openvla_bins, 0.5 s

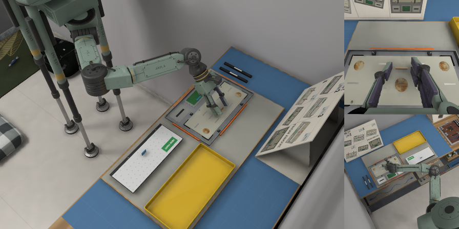R 198 -32 1407, 53 77 37, -62 64 -45, 46. Camera 1165, -3 -59 -80

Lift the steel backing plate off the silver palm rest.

128 128 128 128 128 128 0
